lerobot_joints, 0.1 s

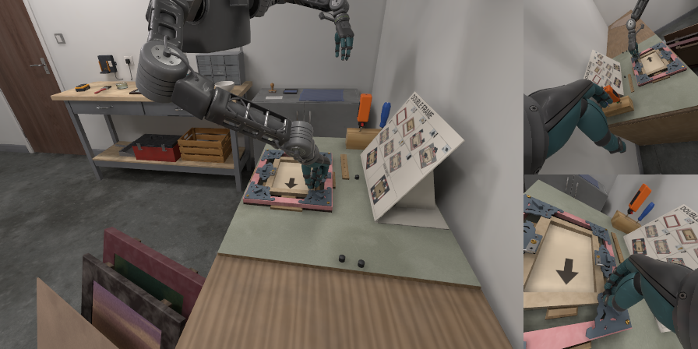R joints 48 54 -83 86 104 -38 -65, 474 -233 907, 0 -1 -100, 25 97 -1, 7, tips 16 37 123, 23 61 125, 7 57 124, -10 43 56. L joints 61 106 -72 122 120 -50 -51, 377 400 1196, 1 0 -100, -57 82 -1, 80, tips 14 0 125, 23 -94 126, 6 -94 125, -10 -40 66. Torso joints 551. Base. Camera 691 -943 1392, -42 75 -52, 88 47 -5
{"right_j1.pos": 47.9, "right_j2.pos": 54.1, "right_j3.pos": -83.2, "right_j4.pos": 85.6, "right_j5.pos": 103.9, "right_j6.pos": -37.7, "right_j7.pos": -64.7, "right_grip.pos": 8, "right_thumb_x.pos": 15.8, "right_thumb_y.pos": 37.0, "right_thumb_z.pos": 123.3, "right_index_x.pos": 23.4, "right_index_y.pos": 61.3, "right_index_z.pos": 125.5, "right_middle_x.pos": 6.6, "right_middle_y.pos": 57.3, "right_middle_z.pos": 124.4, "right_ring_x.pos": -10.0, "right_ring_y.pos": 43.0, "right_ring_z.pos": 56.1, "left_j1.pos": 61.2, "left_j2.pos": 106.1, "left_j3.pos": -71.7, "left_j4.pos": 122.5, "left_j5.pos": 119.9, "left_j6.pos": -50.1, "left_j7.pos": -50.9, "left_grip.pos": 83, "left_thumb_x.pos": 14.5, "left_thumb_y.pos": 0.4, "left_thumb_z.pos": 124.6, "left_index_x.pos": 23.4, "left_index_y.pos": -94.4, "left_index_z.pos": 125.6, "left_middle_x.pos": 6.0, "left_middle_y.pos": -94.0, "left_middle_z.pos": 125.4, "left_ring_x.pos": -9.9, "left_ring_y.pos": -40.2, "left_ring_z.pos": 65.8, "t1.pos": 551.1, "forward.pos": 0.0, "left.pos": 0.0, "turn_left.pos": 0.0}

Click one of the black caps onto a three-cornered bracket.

{"right_j1.pos": 47.5, "right_j2.pos": 54.0, "right_j3.pos": -83.1, "right_j4.pos": 85.5, "right_j5.pos": 104.2, "right_j6.pos": -37.6, "right_j7.pos": -65.2, "right_grip.pos": 0, "right_thumb_x.pos": 16.8, "right_thumb_y.pos": 42.7, "right_thumb_z.pos": 121.7, "right_index_x.pos": 22.6, "right_index_y.pos": 56.5, "right_index_z.pos": 124.0, "right_middle_x.pos": 6.6, "right_middle_y.pos": 55.4, "right_middle_z.pos": 123.5, "right_ring_x.pos": -10.0, "right_ring_y.pos": 42.3, "right_ring_z.pos": 56.6, "left_j1.pos": 61.2, "left_j2.pos": 106.0, "left_j3.pos": -71.6, "left_j4.pos": 122.5, "left_j5.pos": 119.8, "left_j6.pos": -50.1, "left_j7.pos": -50.8, "left_grip.pos": 83, "left_thumb_x.pos": 14.4, "left_thumb_y.pos": -0.4, "left_thumb_z.pos": 124.6, "left_index_x.pos": 23.4, "left_index_y.pos": -94.6, "left_index_z.pos": 125.6, "left_middle_x.pos": 6.0, "left_middle_y.pos": -94.1, "left_middle_z.pos": 125.4, "left_ring_x.pos": -9.9, "left_ring_y.pos": -40.1, "left_ring_z.pos": 65.1, "t1.pos": 551.2, "forward.pos": 0.0, "left.pos": 0.1, "turn_left.pos": 0.0}
